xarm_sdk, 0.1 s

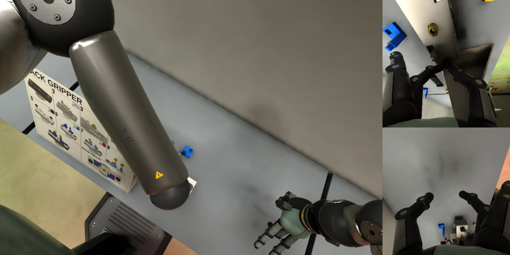R 405 -415 1006, -1 0 -100, -100 1 1, 52, tips 0 -35 145, 23 103 129, 0 34 147, -23 103 129. L 344 -19 945, 13 32 -94, -93 36 -1, 8, tips 0 12 143, 23 -89 140, 0 -13 146, -23 -87 141. Base. Camera 274 -121 1582, 37 10 -93, 51 -85 11
right.set_servo_cartesian([404.7, -414.9, 1005.8, 179.7, -0.2, -90.4])
right.set_gripper_position(350)
right.move_thumb(0.0, -35.5, 145.1)
right.move_index(23.0, 102.8, 129.1)
right.move_middle(0.0, 34.1, 146.6)
right.move_ring(-23.0, 102.7, 129.1)
left.set_servo_cartesian([344.2, -18.8, 944.7, -179.3, 20.2, -110.9])
left.set_gripper_position(51)
left.move_thumb(0.0, 12.3, 143.2)
left.move_index(23.0, -89.0, 140.0)
left.move_middle(0.0, -12.9, 145.6)
left.move_ring(-23.0, -86.7, 140.6)
base.move(0.0, 0.0, 0.0)

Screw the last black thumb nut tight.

right.set_servo_cartesian([404.4, -415.1, 1006.0, 179.7, -0.2, -90.4])
right.set_gripper_position(349)
right.move_thumb(0.0, -35.5, 145.4)
right.move_index(23.0, 102.7, 129.2)
right.move_middle(0.0, 33.9, 146.7)
right.move_ring(-23.0, 102.7, 129.2)
left.set_servo_cartesian([344.1, -19.8, 949.2, -179.3, 19.7, -101.1])
left.set_gripper_position(119)
left.move_thumb(0.0, 19.8, 145.2)
left.move_index(23.0, -100.4, 131.6)
left.move_middle(0.0, -17.9, 146.6)
left.move_ring(-23.0, -101.5, 130.4)
base.move(-0.1, 0.2, 0.0)
